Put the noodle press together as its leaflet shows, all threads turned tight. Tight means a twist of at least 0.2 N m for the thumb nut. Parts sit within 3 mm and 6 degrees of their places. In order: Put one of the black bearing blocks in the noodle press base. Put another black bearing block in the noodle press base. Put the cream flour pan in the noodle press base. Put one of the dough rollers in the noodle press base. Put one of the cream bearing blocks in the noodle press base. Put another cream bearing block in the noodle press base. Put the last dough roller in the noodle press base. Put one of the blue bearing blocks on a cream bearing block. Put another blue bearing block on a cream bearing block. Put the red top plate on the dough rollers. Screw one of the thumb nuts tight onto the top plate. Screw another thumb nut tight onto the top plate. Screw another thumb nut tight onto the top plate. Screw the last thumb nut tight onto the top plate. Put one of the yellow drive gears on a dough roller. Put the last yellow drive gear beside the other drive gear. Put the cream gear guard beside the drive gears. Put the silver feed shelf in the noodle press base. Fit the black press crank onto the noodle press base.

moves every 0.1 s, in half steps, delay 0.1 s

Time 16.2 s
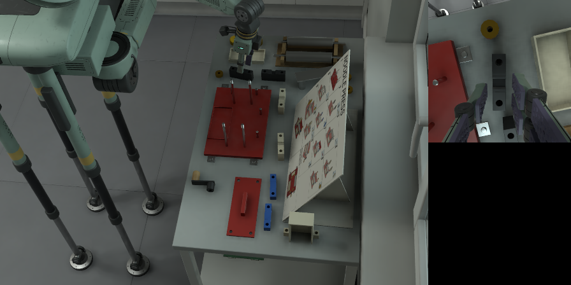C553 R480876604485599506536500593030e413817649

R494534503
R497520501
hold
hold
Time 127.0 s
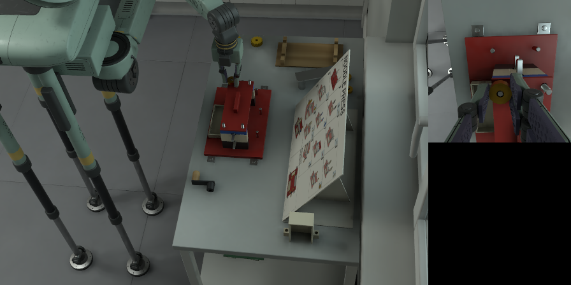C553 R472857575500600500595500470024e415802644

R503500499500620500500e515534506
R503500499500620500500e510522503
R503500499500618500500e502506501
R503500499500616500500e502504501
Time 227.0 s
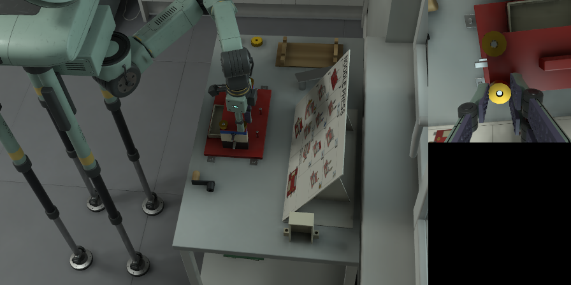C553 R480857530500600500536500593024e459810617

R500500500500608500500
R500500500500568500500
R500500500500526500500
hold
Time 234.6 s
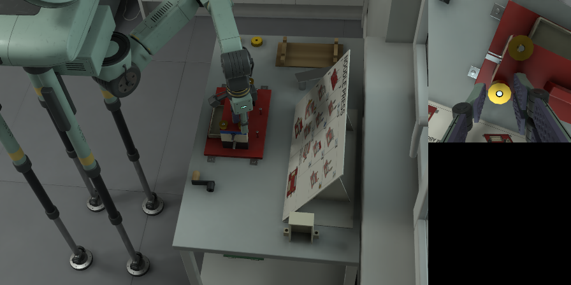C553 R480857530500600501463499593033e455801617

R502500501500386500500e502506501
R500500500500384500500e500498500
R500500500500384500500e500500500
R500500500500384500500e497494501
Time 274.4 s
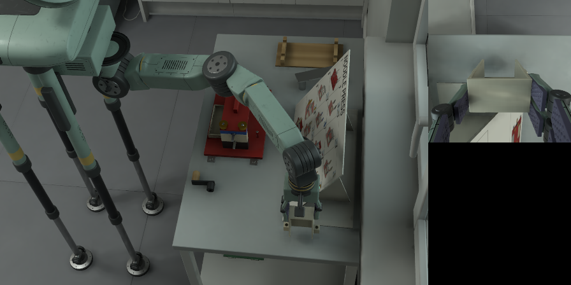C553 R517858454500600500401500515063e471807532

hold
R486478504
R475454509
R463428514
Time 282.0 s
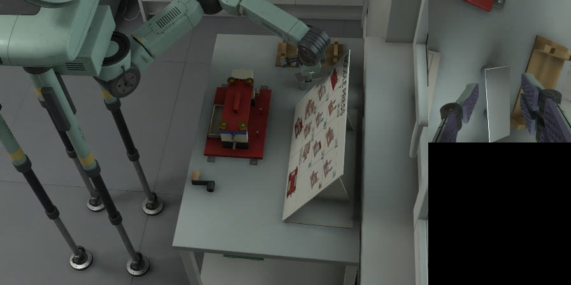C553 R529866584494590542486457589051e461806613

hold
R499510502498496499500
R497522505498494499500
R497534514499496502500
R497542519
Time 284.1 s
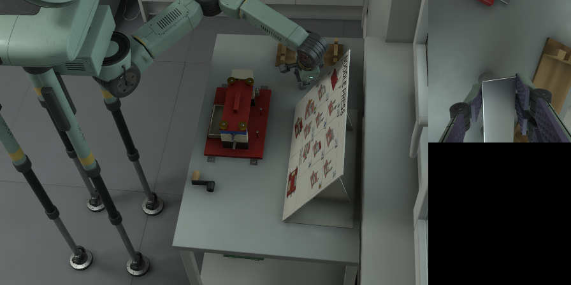C553 R528876588492591541484458589037e460810616

R501464498
R500466500501500498500
R500478500
R500492500
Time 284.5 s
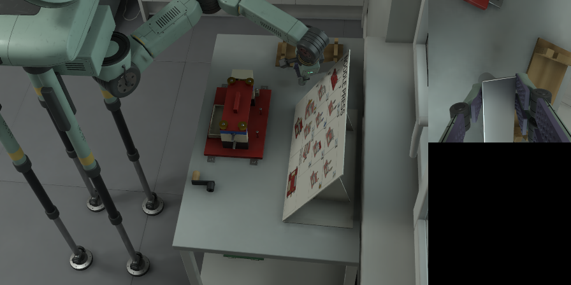C553 R528870588492591541484458589037e459808616

hold
hold
R487496482498486499500e506490489
R474492461496472500500e508480481
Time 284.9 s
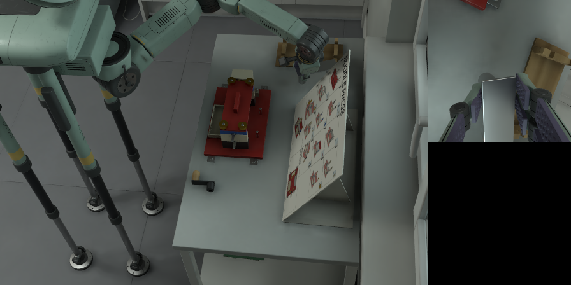C553 R527869588492591541482458589037e459807615

R461486438495456502500e512480474
R449482422495444504500
R444482415497440505500
R444482415500438509500
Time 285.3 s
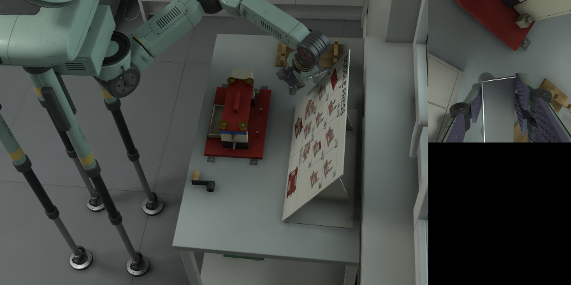C553 R516866571475592531449460576037e462804609

R444482415503436511500
R443482412507438513500
R443480412508440514500
R444482415512440516500
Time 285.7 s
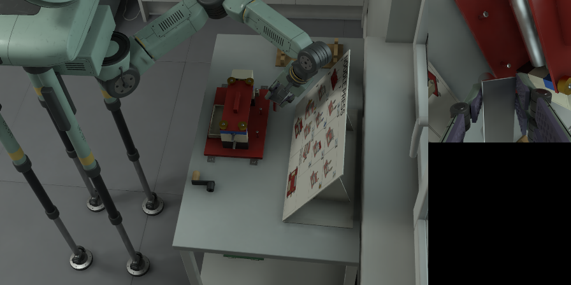C553 R504862552455587519424452544037e466804603

R448490424514446517500e514496471
R457502438512458516500e510498478
R467518459508472511500
R482530483503488504500
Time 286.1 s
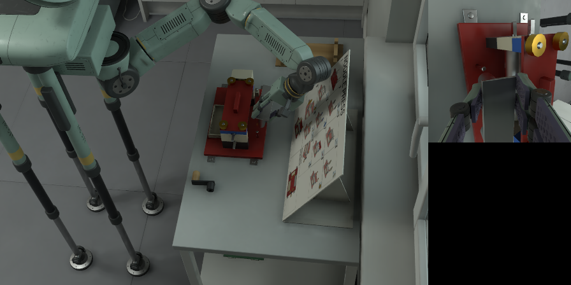C553 R494862539442581510420441514037e468804598

R491522495
R498506499500498500500
hold
hold
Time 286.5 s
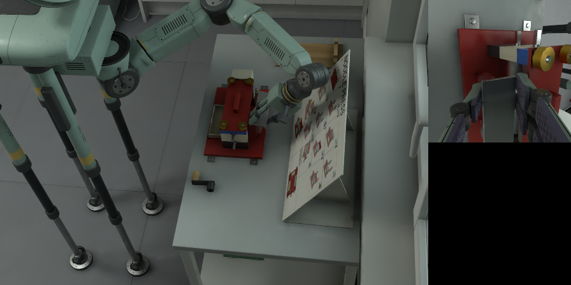C553 R493865538441581509420441512037e468805599

R500504500
R497506501
R497506501
R497504501501500498500
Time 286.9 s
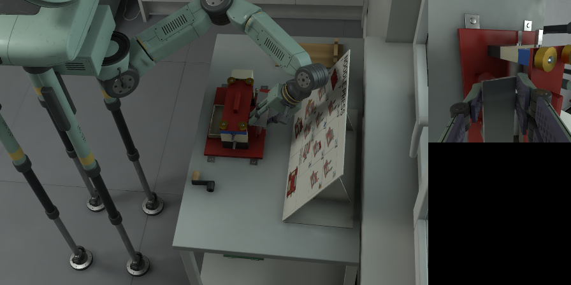C553 R493866538441581509420441512037e468805599

R497506501502500496500
R498504499500500496500
R497506501500500496500
R497504501500500496500
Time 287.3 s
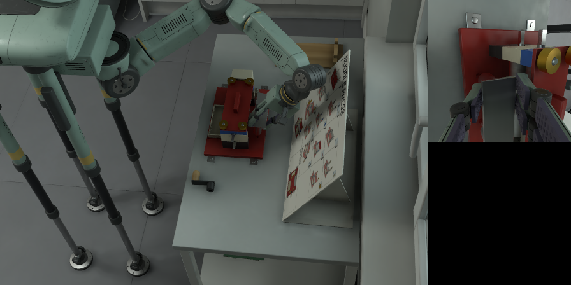C553 R493867538444582509419443512037e468805600

R496504500498500495500
R496504500498500492500
R495504502499500490500
R495506502499500490500
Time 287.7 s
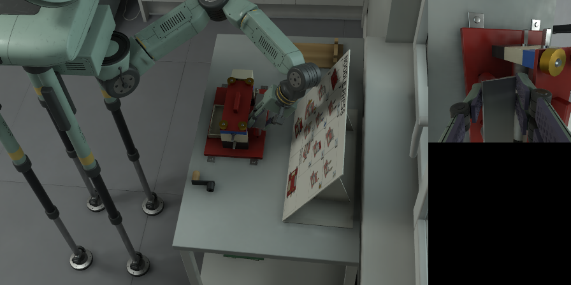C553 R492868539450586508415449512037e466803603

R496508500498500492500
R496510500499500493500
R496510500499500493500
R496512500499500493500
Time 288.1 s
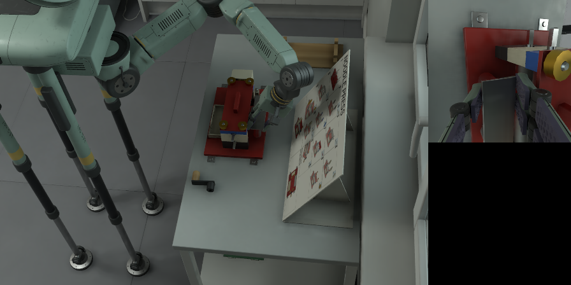C553 R491870539455589507412454513037e465803605

R496512500498500495500
R497510501498500495500
R497508501
R498506499
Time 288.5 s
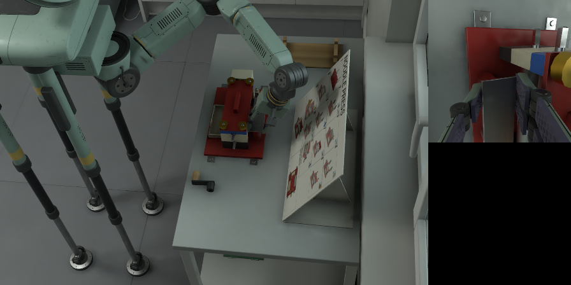C553 R490873539459591506410459513037e463803607

R500504500500500500500
hold
hold
R500502500500500500510
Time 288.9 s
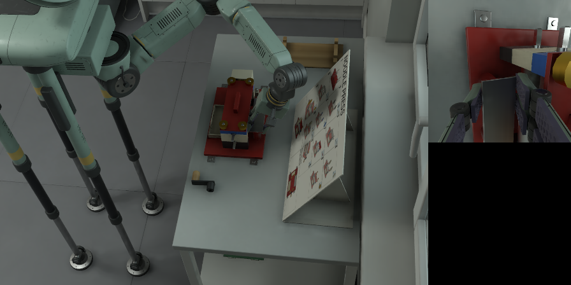C553 R490873539459591506410459513037e463803608

R500502500501500498507
hold
hold
hold
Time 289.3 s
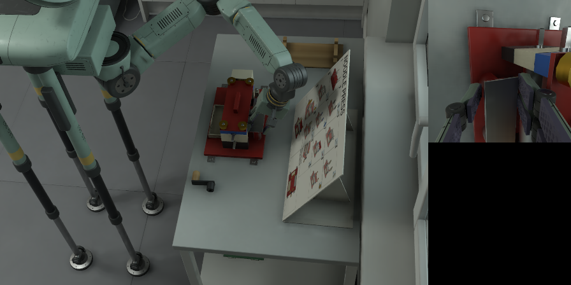C553 R491874539460591506410459513043e463803607

hold
R503488499
R511470497
R518450496
R523440496
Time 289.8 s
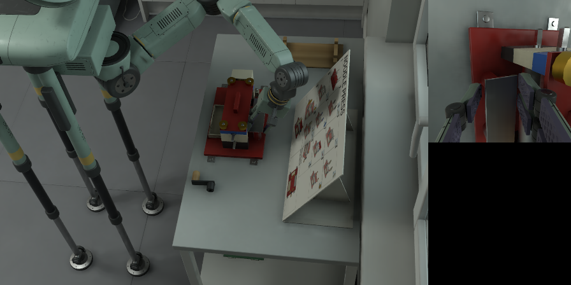C553 R492869538460591506410460513044e463800606

R516438495e495470484
R502434492e489462487
R476442482499500493497e486478504
R445456468498500487500e483488518
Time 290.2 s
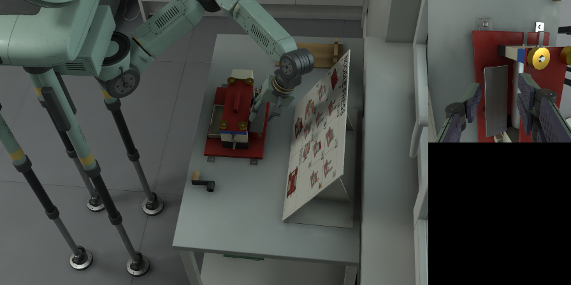C553 R494856537461592506409460513044e461795604

R425470457498498483496e485498524
R417476452499498481500e490504518
R418488453498498483500e496508511
R429508459496498486500e508522507
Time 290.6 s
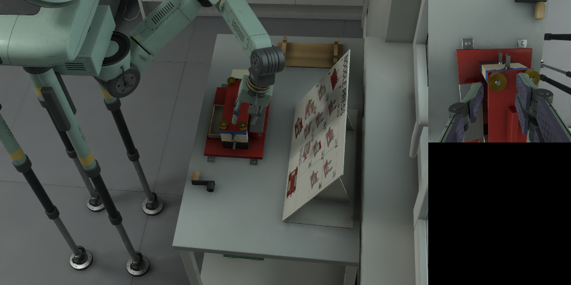C553 R478849528474596505404474513039e459794608

R434532462498498487497e515530501
R432554461498498487500e515520492
R431566460496500486500e521528486
R430568462497500485500e530538475
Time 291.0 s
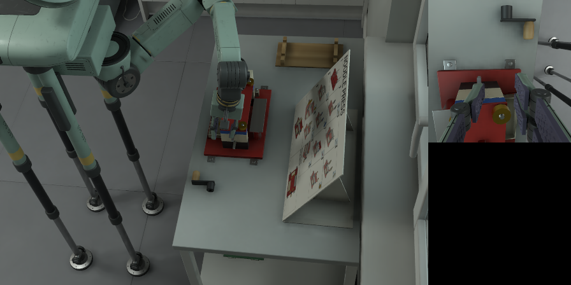C553 R465856520483599503402483512036e461798607

R431570460497498485500
R432568461496498486500
R440558467497498489500
R454544475496498491500
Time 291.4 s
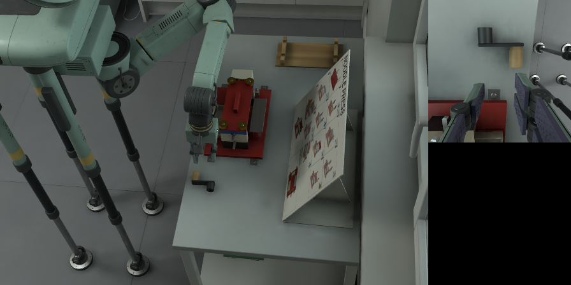C553 R450871511495600501401495511036e467802600

R473526483497500494500
R488512493
R498502499500500500500
hold
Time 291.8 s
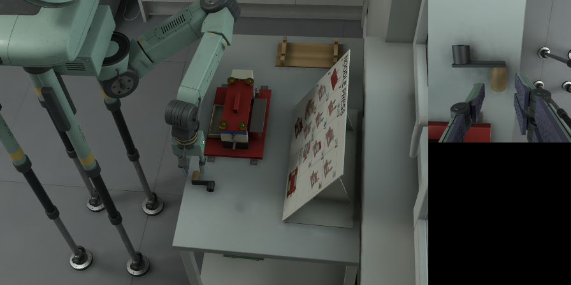C553 R442878508500600500401500511036e470801593

hold
hold
R501516498
R503534499
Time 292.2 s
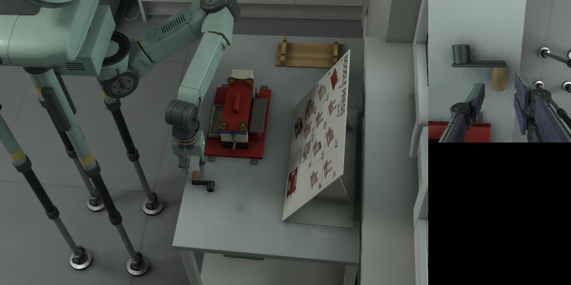C553 R443879508500600500401500511036e470802592

R501538498
R501530498500498500500
R500516500
hold
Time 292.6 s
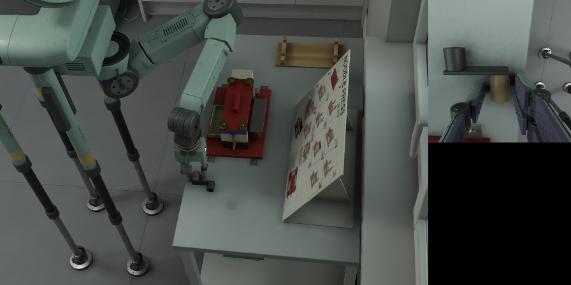C553 R443885507500600500400500510036e471804591

hold
R500500500500500500475
hold
hold
hold
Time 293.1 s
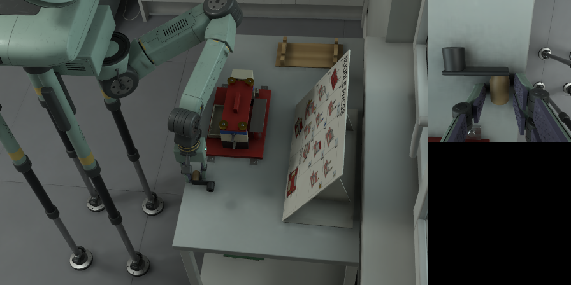C553 R443885507500600500400500510030e471804591

hold
hold
hold
hold
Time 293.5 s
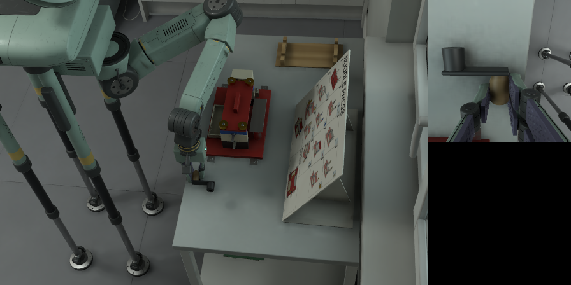C553 R443885507500600500400500510020e471804591

R500498500
R500484500
R500470500
R500466500
